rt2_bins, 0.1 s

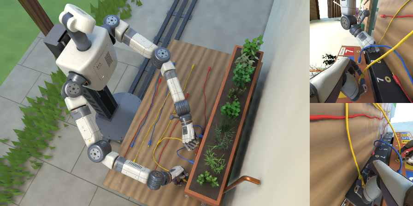R 743 -374 28, 72 -12 -68, -4 98 -21, 1, tips 24 36 107, 18 57 108, 6 45 62, -10 43 56, -22 42 50. L 745 -203 132, 74 -15 -66, 1 98 -21, 2, tips 19 -33 108, 18 -57 109, 6 -45 63, -10 -43 56, -22 -42 51. Base. Camera 799 -553 1422, -26 35 -90, 91 40 -10

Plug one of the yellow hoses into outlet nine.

0 128 128 128 128 128 128 255 127 125 130 127 131 130 128 128 128 128 128 128 128 128 128 128 128 128 128 128 128 255 128 128 128 128 128 128 128 128 128 128 128 128 128 128 128 128 128 128
